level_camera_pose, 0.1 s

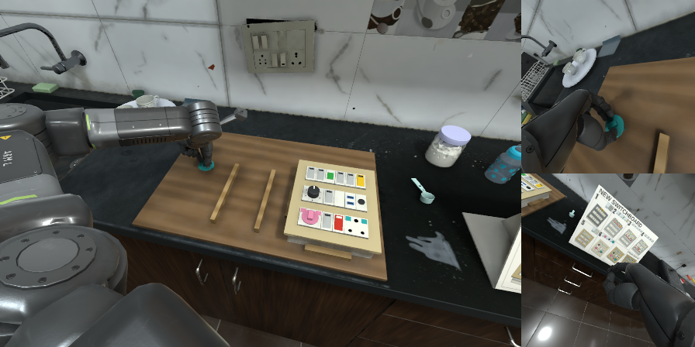R 555 320 -113, 0 100 0, 38 0 92, 0, tips 33 78 95, 28 110 121, 5 40 64, -10 38 59, -22 38 55. L -172 499 544, 0 100 0, 55 0 -83, 21, tips 15 -30 123, 23 -65 125, 6 -66 124, -10 -40 66, -21 -39 59. Base. Head 38 44. Camera 541, -1 72 70, 100 2 0
R639580222500600500538500592000t500500500i500500500m500500500r500500500l500500500 L457625386500600500555500417021t500500500i500500500m500500500r500500500l500500500 B500500500 E500500

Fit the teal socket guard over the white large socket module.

Rm500500501 L457625386500600500555500417020t500502501i500499501m500500501r500500501l500500501
